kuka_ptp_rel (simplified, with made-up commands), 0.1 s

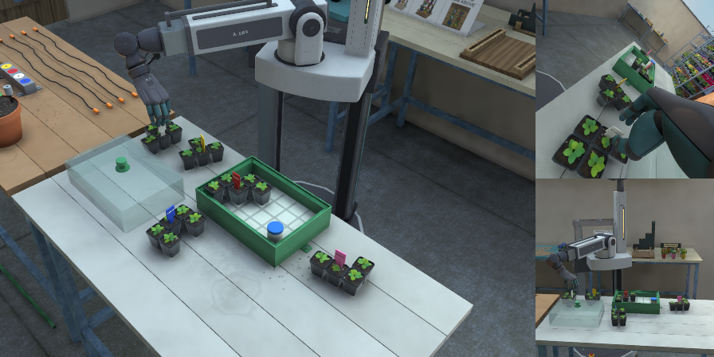R joints 54 85 49 33 -103 -116, 393 -318 953, 0 0 -100, 42 91 0, 28, tips 15 26 122, 21 69 124, 4 69 123, -12 69 119, -28 72 108. Torso joints 696. Base. Camera 1546 462 1852, -72 -27 -64, -37 93 2

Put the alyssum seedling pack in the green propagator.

PTP_REL {A1 0.02, A2 -0.65, A3 0.5, A4 -0.08, A5 0.54, A6 -0.37}
